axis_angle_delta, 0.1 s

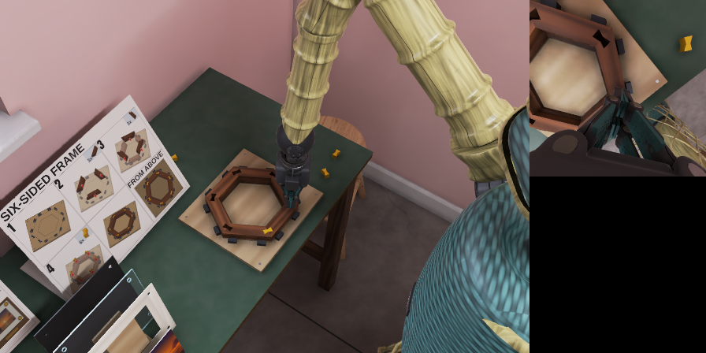R 520 -290 63, 1 0 -100, -97 -25 -1, 0. Base. Camera 291 537 1314, 20 -56 -81, -94 -34 0

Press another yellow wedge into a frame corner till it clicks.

position: 0.0 0.0 -1.0; rotation: -0.95 -0.31 0.00 0.1
base: 0.0 0.0 0.0
